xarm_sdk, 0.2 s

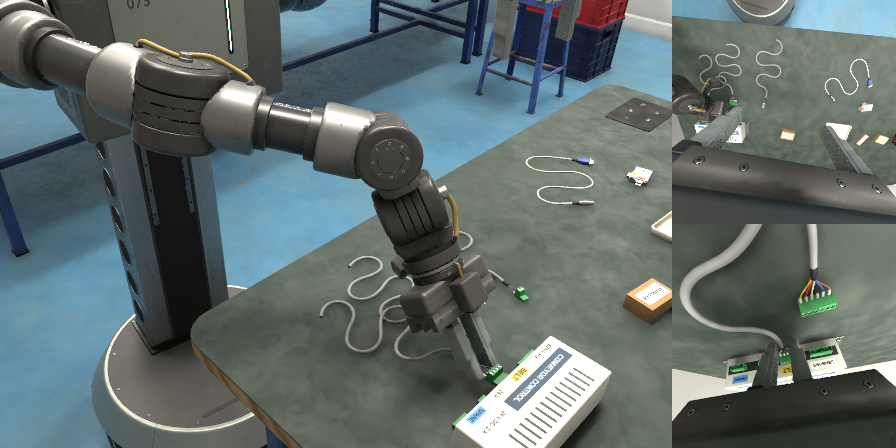R 737 74 27, 60 9 -79, -14 99 0, 17. L 559 296 330, 0 0 -100, 0 100 0, 110. Camera 1061 -373 611, -66 47 -58, 58 82 1
right.set_servo_cartesian([737.0, 74.2, 26.8, 180.0, 37.6, -171.9])
right.set_gripper_position(132)
left.set_servo_cartesian([559.2, 296.1, 330.3, -180.0, 0.0, 180.0])
left.set_gripper_position(850)

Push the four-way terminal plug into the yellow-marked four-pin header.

right.set_servo_cartesian([743.7, 74.9, 26.6, 179.9, 37.6, -171.9])
right.set_gripper_position(109)
left.set_servo_cartesian([559.6, 296.3, 329.9, -180.0, 0.0, 180.0])
